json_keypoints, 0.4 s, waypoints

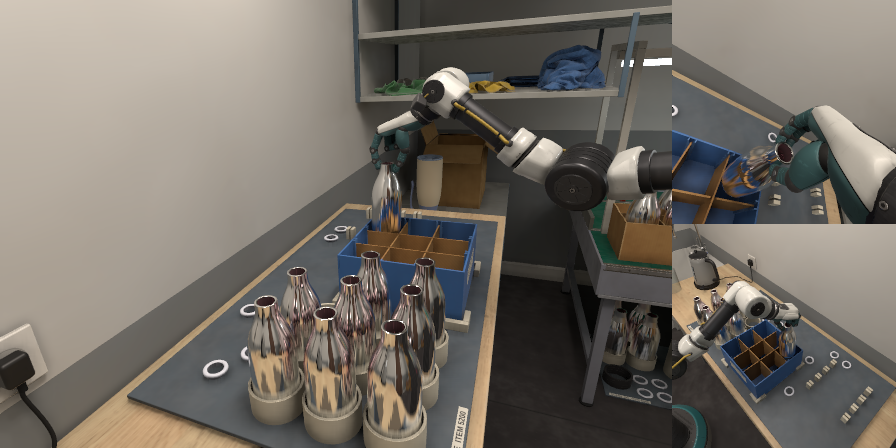R 586 -630 1187, 15 -7 -99, 87 -46 17, 27, tips 15 25 124, 23 66 125, 7 67 125, -10 41 57, -22 41 52. Base. Camera 607 330 1409, 11 -93 -36, -99 -9 -5
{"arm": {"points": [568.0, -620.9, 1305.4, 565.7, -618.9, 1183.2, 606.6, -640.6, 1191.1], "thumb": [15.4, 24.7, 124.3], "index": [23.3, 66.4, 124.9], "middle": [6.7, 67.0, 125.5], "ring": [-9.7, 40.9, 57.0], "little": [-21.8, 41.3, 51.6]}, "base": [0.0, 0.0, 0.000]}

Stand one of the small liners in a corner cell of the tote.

{"arm": {"points": [567.7, -619.7, 1352.0, 572.2, -621.8, 1231.0, 600.1, -636.5, 1236.6], "thumb": [16.4, 42.1, 119.5], "index": [22.4, 60.0, 123.1], "middle": [6.0, 57.5, 122.0], "ring": [-10.6, 42.4, 55.6], "little": [-21.5, 41.4, 51.1]}, "base": [-0.2, -0.2, 0.000]}
